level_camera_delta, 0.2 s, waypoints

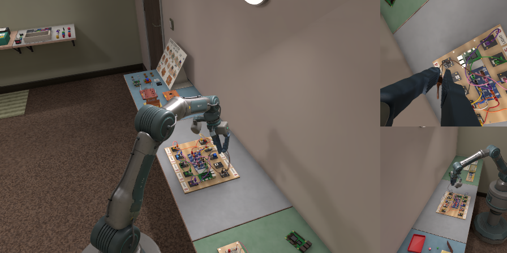R 125 896 1045, 24 96 -14, -86 28 42, 9. Base. Camera 1063, -2 58 81, 100 3 0

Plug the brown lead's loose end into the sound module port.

R491507516516513499498 B500500500
